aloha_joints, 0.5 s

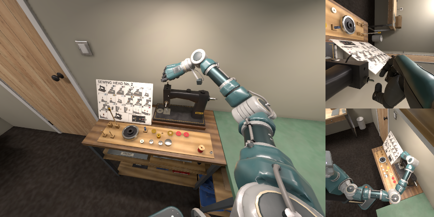R joints 71 53 -50 72 108 -66 -101, 689 -272 314, 69 8 -72, -10 100 2, 7, tips 17 31 107, 18 63 108, 7 44 74, -10 41 65, -21 39 59. Torso joints 728. Base. Head -21 44. Camera 131 -34 654, 68 -25 -69, -35 -94 0
[1.237, 0.929, -0.880, 1.251, 1.884, -1.154, -1.768, 0.08, 0.017, 0.031, 0.107, 0.018, 0.063, 0.108, 0.007, 0.044, 0.074, -0.010, 0.041, 0.065, -0.021, 0.039, 0.059, 0.728, 0.000, 0.000, 0.000, -0.360, 0.762]

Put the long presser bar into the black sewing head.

[1.276, 0.922, -0.873, 1.242, 1.874, -1.190, -1.741, 0.08, 0.017, 0.030, 0.107, 0.018, 0.062, 0.108, 0.007, 0.044, 0.074, -0.010, 0.040, 0.066, -0.021, 0.039, 0.059, 0.728, 0.000, 0.000, 0.000, -0.360, 0.762]
